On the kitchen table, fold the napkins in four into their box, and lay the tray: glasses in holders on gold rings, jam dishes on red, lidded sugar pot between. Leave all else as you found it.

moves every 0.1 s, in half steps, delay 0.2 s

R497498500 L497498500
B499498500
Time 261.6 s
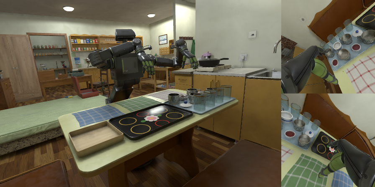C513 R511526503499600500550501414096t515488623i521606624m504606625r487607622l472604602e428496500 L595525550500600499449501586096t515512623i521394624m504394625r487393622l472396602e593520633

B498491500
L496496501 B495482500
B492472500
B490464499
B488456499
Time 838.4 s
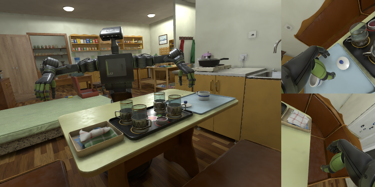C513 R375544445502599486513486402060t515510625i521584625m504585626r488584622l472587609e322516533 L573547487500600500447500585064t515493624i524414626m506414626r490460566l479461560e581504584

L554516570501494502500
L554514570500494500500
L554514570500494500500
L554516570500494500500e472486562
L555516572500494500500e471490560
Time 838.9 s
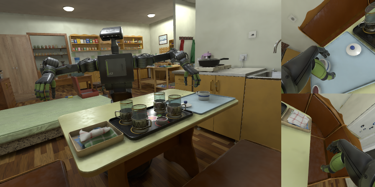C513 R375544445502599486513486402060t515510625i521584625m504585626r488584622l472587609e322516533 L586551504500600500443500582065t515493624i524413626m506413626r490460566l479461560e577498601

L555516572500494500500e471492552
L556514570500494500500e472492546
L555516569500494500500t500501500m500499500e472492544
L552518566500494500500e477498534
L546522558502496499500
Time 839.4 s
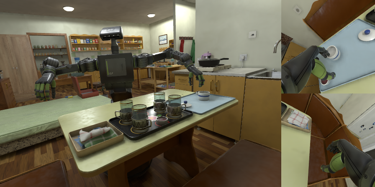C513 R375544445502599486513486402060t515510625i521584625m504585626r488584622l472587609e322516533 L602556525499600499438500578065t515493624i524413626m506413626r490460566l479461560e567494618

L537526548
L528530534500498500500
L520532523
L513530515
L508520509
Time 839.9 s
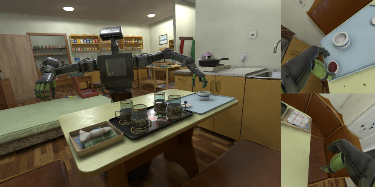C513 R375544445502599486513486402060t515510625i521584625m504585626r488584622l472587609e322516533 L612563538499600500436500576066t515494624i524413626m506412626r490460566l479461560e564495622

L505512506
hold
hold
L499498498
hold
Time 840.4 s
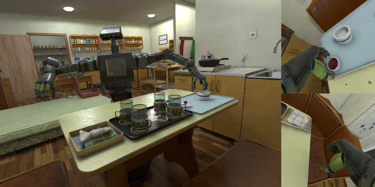C513 R375544445501599486513486402060t515510625i521584625m504585626r488584622l472587609e322516533 L614568541499600500435500576066t515494624i524413626m506412626r490460566l479461560e564496622

hold
hold
L497498497
hold
L497500497
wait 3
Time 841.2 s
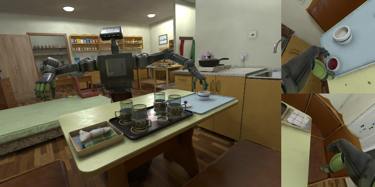C513 R375544445501599486513486402060t515510625i521584625m504585626r488584622l472587609e322516533 L614569541499600500435500576066t515494624i524413626m506412626r490460566l479461560e565496622

L499500498
L499504498
L500512497
L500518497
L499520498
L499518498
L500514497
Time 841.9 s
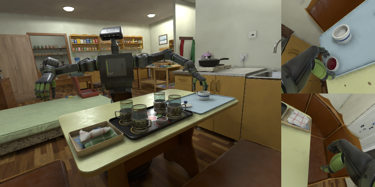C513 R375544445501599486513486402060t515510625i521584625m504585626r488584622l472587609e322516533 L614571540499600500435500576066t515494624i524413626m506412626r490460566l479461560e565496621

L500510497
hold
hold
Lt500494500i500505500m500505500
hold
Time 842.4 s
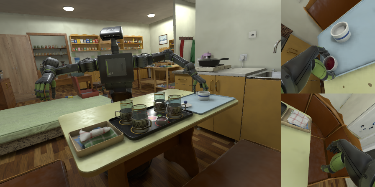C513 R375544445501599486513486402060t515510625i521584625m504585626r488584622l472587609e322516533 L614575540499600500435500576066t515494624i524413626m506412626r490460566l479461560e566497620

Lm500505500
Lt500496500i500505500m500505500
Lt500496500i500505500m500505500
Lt500496500i500505500m500505500
Li499501500m500501499
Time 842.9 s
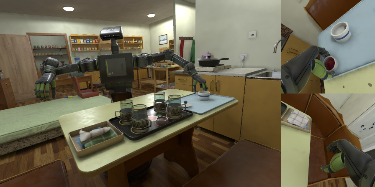C513 R375544445501599486513486402060t515510625i521584625m504585626r488584622l472587609e322516533 L614575540499600500435500576053t515488624i524420626m506419626r490460566l479461560e566497620

Lt501489499i499503499m500504498r500500498l500500498
Lt501482498i499507499m500507498r500500497
Lr500500497l501500497
Lt501482497i499510499m500509498r500500497
Lm500510498r500500497l501499497
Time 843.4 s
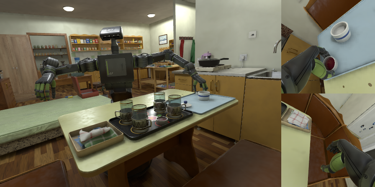C513 R375544445501599486513486402060t515510625i521584625m504585626r488584622l472587609e322516533 L614575540499600500435500576051t515486624i524420625m506420625r490460563l479461557e566497620

Lr500500497
Lr500500497l500500498
Lr500499497l500500498
hold
Lr500499498l500499498
hold
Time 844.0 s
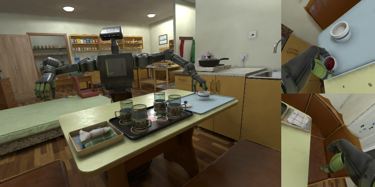C513 R375544445501599486513486402060t515510625i521584625m504585626r488584622l472587609e322516533 L614575540499600500435500576050t515486624i524421625m506420625r490459559l479460554e566497620

L499496498
L499492498r499499499l500499499
L497488500
L497484500
L496480495r500499499
L492474494e495502507
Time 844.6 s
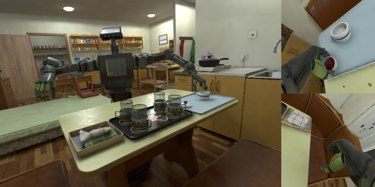C513 R375544445501599486513486402060t515510625i521584625m504585626r488584622l472587609e322516533 L614573540499600500435500576050t515486624i524421625m506420625r490458557l478459552e566497621

L486468491
L482464486
L476462481
L469460477
L463460474
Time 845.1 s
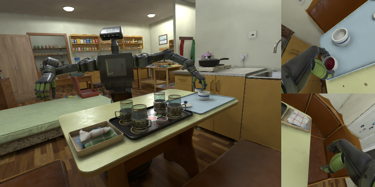C513 R375544445501599486513486402060t515510625i521584625m504585626r488584622l472587609e322516533 L611566538499600500435500576050t515486624i524421625m506420625r490457556l478458551e565495622

L461462471500502500500
L457466469500504500500
L454470466500504500500
L449474463500506500500
L446478460500508500500e512506484
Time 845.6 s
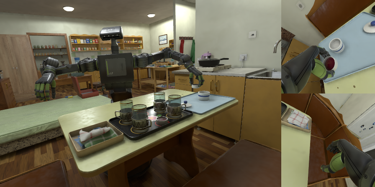C513 R375544445501599486513486402060t515510625i521584625m504585626r488584622l472587609e322516533 L602557531500600500436500577050t515486624i524421625m506420625r490457556l478458551e565493622

L443482459500510500500e516510478
L442482458500510500500
L440482456500510500500
L439484458501510502500
L439484458500510500500
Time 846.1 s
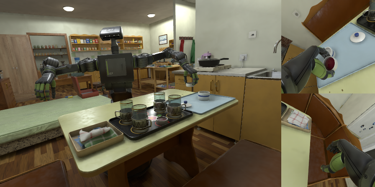C513 R375544445501599486513486402060t515510625i521584625m504585626r488584622l472587609e322516533 L588552521500600499442501582050t515486624i524421625m506420625r490457556l478458551e568494617

L440484456500510500500
L440484456500512500500
L439484458500512500500
L440484459500510500500
L440484459500510500500
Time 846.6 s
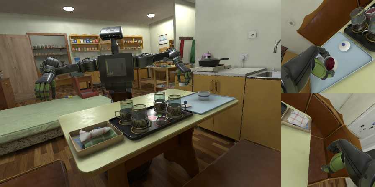C513 R374544445501599486513486402060t515510625i521584625m504585626r488584622l472587609e322516533 L572548509500600500450500587050t515486624i524421625m506420625r490457556l478458551e574496606

L442484458500510500500
L440486456500510500500
L442488458500510500500t500482497i500509499m500509499
L442490458500510500500
L443492459500510500500
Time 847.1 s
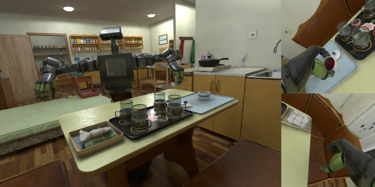C513 R374544445501599486513486402060t515510625i521584625m504585626r488584622l472587609e322516533 L556544498500600500459500591050t515486624i524421625m506420625r490457556l478458551e580501589

L443494459500510500500
L443496459500508500500
L445498458500508500500
L445498458500508500500e488518420
L443498459500508500500
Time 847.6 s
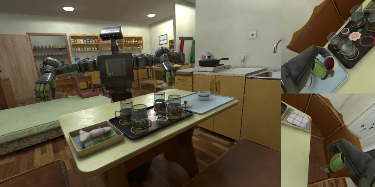C513 R374544445501599486513486402060t515510625i521584625m504585626r488584622l472587609e322516533 L540542487500600500467500594050t514486624i525421625m506420626r490457556l478458551e582508567

L444498461497508500500
L444498461498508501500
L447498461500508500500
L444498461500508500500t502483498
L444498461499508498500
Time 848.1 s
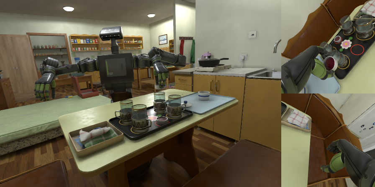C513 R374544445501599486513486402060t515510625i521584625m504585626r488584622l472587609e322516533 L525542475500600500474500597050t514486624i525421625m506420626r490457556l478458551e577513547

L444498461498508501500
L447500461498508501500
L450504464500508500500
L454510469499506498500
L456516472497504500500
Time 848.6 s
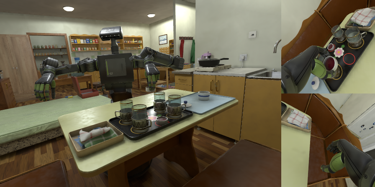C513 R374544445502599486513486402060t515510625i521584625m504585626r488584622l472587609e322516533 L509543463500600500482500598050t514486624i525421625m506420626r490457556l478458551e566516527

L463526476498504501500
L470532481e480510480
L480538486t502482497i498509499
L485542492
L492546497
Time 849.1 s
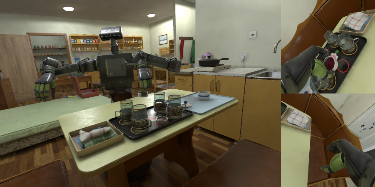C513 R374544445502599486513486402060t515510625i521584625m504585626r488584622l472587609e322516533 L500549456500600500486500599050t514486624i525421625m506420626r490457556l478458551e560519520

L496546498
L498544501
L500540503
L501532502
L501524502
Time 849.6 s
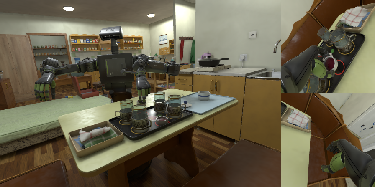C513 R374544445502599486513486402060t515510625i521584625m504585626r488584622l472587609e322516533 L497561454500600500486500599050t515486624i524421625m506420626r490457556l478458551e558525520

L501516502
L501510502
L501504502
hold
hold
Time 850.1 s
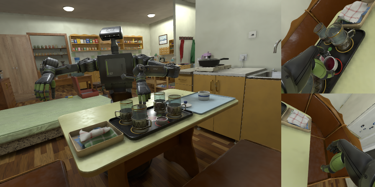C513 R374544445502599486513486402060t515510625i521584625m504585626r488584622l472587609e322516533 L497568454500600500486500599050t515486624i524421625m506420626r490457556l478458551e558528521

hold
hold
L501496504
hold
L503496503
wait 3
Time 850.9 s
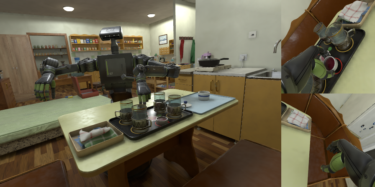C513 R374544445502599486513486402060t515510625i521584625m504585626r488584622l472587609e322516533 L497568455500600500486500599050t515486624i524421625m506420626r490457556l478458551e558528521

L501500502
L501504502
L501508502
L501510502
L500508503
L500508503
L501508502500500500500
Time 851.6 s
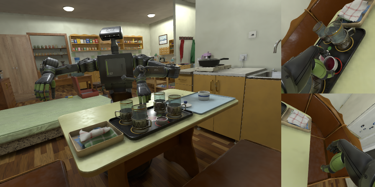C513 R374544445502599486513486402060t515510625i521584625m504585626r488584622l472587609e322516533 L498570455500600500486500599050t515486624i524421625m506420626r490457556l478458551e558529522

L501508502
L501508502
L501508502
L501508502
L501506502
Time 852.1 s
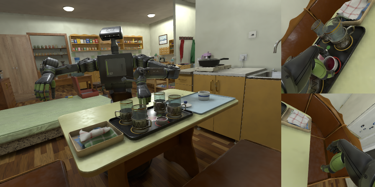C513 R374544445502599486513486402060t515510625i521584625m504585626r488584622l472587609e322516533 L497572455500600500486500599050t515486624i524421625m506420626r490457556l478458551e558530522

L501504502
L501502502
L501502502t500482497i500509499
L500502503
L500504503
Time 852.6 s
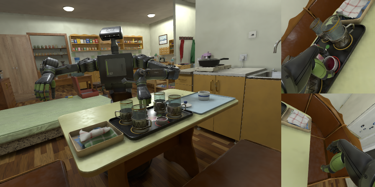C513 R374544445502599486513486402060t515510625i521584625m504585626r488584622l472587609e322516533 L498574455500600500486500599050t515486624i524421625m506420626r490457556l478458551e558531522

L501504502e499498498
L501498502
hold
L501498502
hold
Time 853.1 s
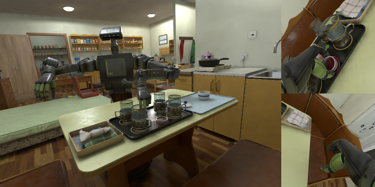C513 R374544445502599486513486402060t515510625i521584625m504585626r488584622l472587609e322516533 L497575455500600500485500599050t514486624i525421625m506420626r490457556l478458551e558530522

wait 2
Lt501489499i499505500m500506499
Lt500498500i500501500m500501500
Lt500502500i500498500m500498500
Lt500504500i500496500m500496500
Lt500505500i500494500m500495500r500501501l500501501
Li500496500r500503503l500501504
Lt501502500i499498500r500502506l500501503
Lr500501504l501502503
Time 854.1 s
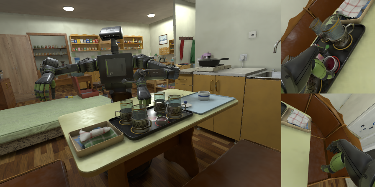C513 R374544445502599486513486402060t515510625i521584625m504585626r488584622l472587609e322516533 L497575455500600500485500599061t514491624i525415626m506415626r490459557l478459553e558530522

Lr500500503l501502503
Lr500500502l501501503
L500494503r500500502
L500490503t501502500r500500502l501500502
L501484502r500500502l500500502
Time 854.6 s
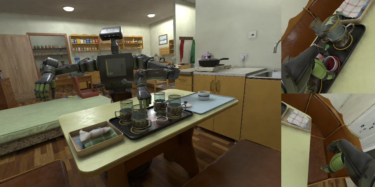C513 R374544445502599486513486402060t515510625i521584625m504585626r488584622l472587609e322516533 L497574455500600500486500599062t514491624i524414626m506414626r490460563l479461557e558530522

L501480502t501501500r500500502
L501472502
L501462502t499500500r500500501
L501452502t499501500i500499500m500499499
L501444502
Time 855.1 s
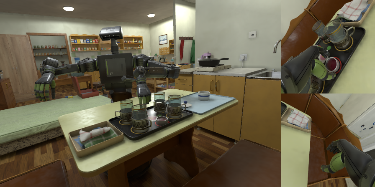C513 R374544445502599486513486402060t515510625i521584625m504585626r488584622l472587609e322516533 L498569455500600500485500599063t516492624i524414626m506414626r490460566l478461559e558529522

L500438500t500502500i500498500m500498500
L500432500i500498500
L501432502t500502500i500498500m500498500
L501440502
L501452502i500499500
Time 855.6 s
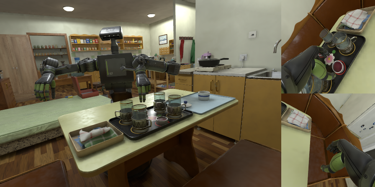C513 R374544445502599486513486402060t515510625i521584625m504585626r488584622l472587609e322516533 L497554455500600500486500599067t515494624i524412626m506412625r490460566l478461559e558523519

L501468502m500499500
L501482502
hold
hold
hold
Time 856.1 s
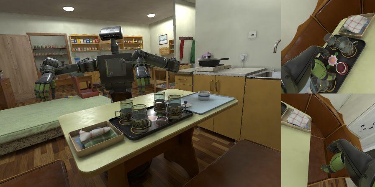C513 R374544445502599486513486402060t515510625i521584625m504585626r488584622l472587609e322516533 L497545454500600500485500599069t515495624i524411626m506411625r490460566l478461559e557518517

L508496506
L516496510
L531496518
L544494523t500501500i500499500m500499500
L560492529500498500500
L574494536500496500500t500503500i500497500m500498500
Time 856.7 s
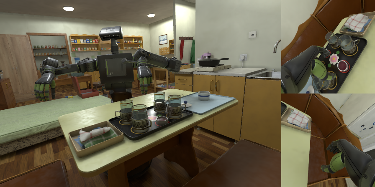C513 R374544445502599486513486402060t515510625i521584625m504585626r488584622l472587609e322516533 L502544457500600500485500599069t515495624i524411626m506411625r490460566l478461559e560518520

L581498538500494500500m500498500e553484573
L581498538500494500500t500504500i500497500m500497500
L581498538501492502500i500498500
L584500538501490502500t500504500i500496500m500496500
L587498538500490500500i500497500
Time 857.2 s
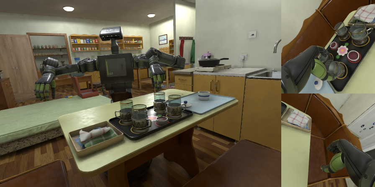C513 R374544445502599486513486402060t515510625i521584625m504585626r488584622l472587609e322516533 L524544467500600500480500598077t515499624i524407626m507407625r490460566l478461559e575515541

L588500540502490499500t500503500i500496500m500496500
L585500540502490499500i500498500
L584500538500490500500t500503500i500498500m500497500
L581502538500492500500
L581506538500492500500i500498500m500498500
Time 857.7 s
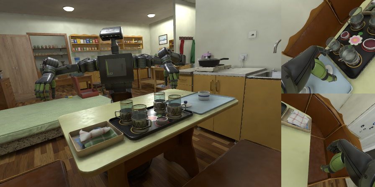C513 R374544445502599486513486402060t515510625i521584625m504585626r488584622l472587609e322516533 L547544477500600500471500596087t515504624i524402626m507402625r490460566l478461559e581510564

L581508538500492500500
L578510538500494500500t501501500i500498500m500498500
L577512536500494500500
L577514536500494500500t500502500i500499500m500498500
L578514538500494500500
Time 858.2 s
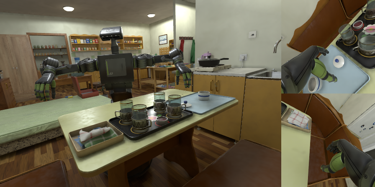C513 R374544445502599486513486402060t515510625i521584625m504585626r488584622l472587609e322516533 L569547487500600500465500594092t515506624i524399626m507400625r490460566l478461559e581502584

L581514538500494500500t500502500i500499500
L581512538500494500500m500499500e490490540
L578512538500494500500t500501500i500499500m500498500
L574514533499494498500
L572518533i500499500
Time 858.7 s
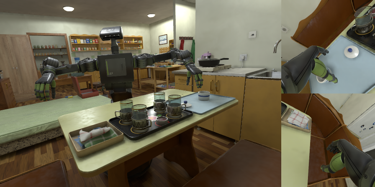C513 R375544445502599486513486402060t515510625i521584625m504585626r488584622l472587609e322516533 L588551496500600500461500592096t515509624i524398625m507398625r490460566l478461559e579498594

L560520529500496500500
L551524525
L537524518
L526520512
L515514508
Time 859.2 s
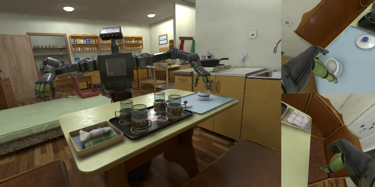C513 R375544445502599486513486402060t515510625i521584625m504585626r488584622l472587609e322516533 L605557504499600500457500590096t515509624i524398626m507397625r490460566l478461559e577496599

L507510505
L503504503
hold
hold
hold
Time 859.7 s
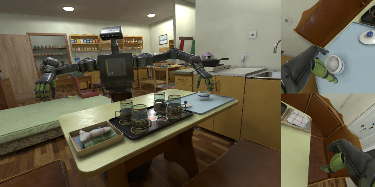C513 R375544445501599486513486402060t515510625i521584625m504585626r488584622l472587609e322515533 L608560506500600500457500590096t515509624i524398626m507397625r490460566l478461559e577496599

hold
L497498497
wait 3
L497502500
L497508500
L499518498
L499524498
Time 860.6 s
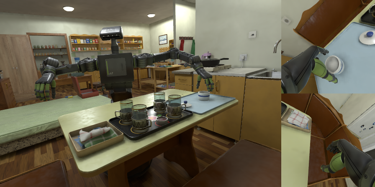C513 R375544445501599486513486402060t515510625i521584625m504585626r488584622l472587609e322515533 L608561506500600500457500590096t515509624i524398626m507397625r490460566l478461559e577497599

L500530500
L500528500
L500520500
L499512498
hold
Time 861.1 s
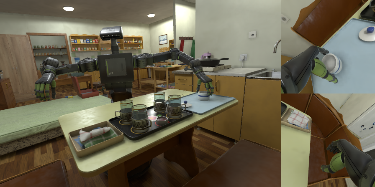C513 R375544445501599486513486402060t515510625i521584625m504585626r488584622l472587609e322516533 L608568505500600500457500590096t515509624i524398626m507397625r490460566l478461559e578497597

hold
hold
Lt500494500i500503500m500505500
Li500503500
Lt500495500i500501499m500505500
Lt500495500i500494498m500505500
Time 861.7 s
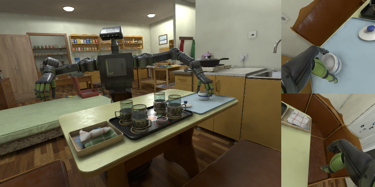C513 R375544445501599486513486402060t515510625i521584625m504585626r488584622l472587609e322515533 L608569505500600500457500590090t515505625i524401626m507399625r490460566l478461559e578497596

Lt500494500m500505500
Li500493498m500505500
Lt500495500m500505500
Lt500494500m500505500
Lm500505500
